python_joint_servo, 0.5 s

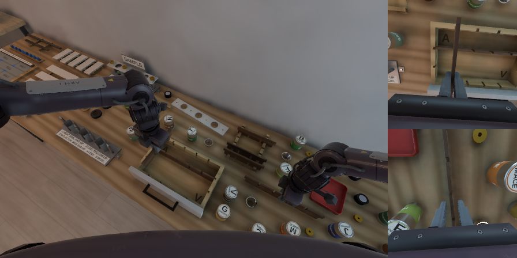R joints 77 73 -122 112 -48 -19 64, 315 -333 48, 0 0 -100, -86 52 0, 22. L joints 87 34 -107 97 -72 -5 123, 459 138 151, -1 0 -100, -50 -87 0, 5. Torso joints 868. Base. Head 0 55. Camera 129 -2 748, 57 0 -82, 0 -100 0
right.servo_j([1.343, 1.267, -2.137, 1.958, -0.844, -0.337, 1.124])
right.gripper.move(0.022)
left.servo_j([1.511, 0.592, -1.864, 1.699, -1.259, -0.085, 2.146])
left.gripper.move(0.005)
torso.move(0.868)
base.move(0.000, 0.000, 0.000)
head.move(-0.003, 0.958)

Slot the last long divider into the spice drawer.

right.servo_j([1.302, 1.239, -2.139, 1.916, -0.794, -0.338, 1.107])
right.gripper.move(0.000)
left.servo_j([1.511, 0.592, -1.864, 1.700, -1.259, -0.086, 2.147])
left.gripper.move(0.000)
head.move(-0.004, 0.956)
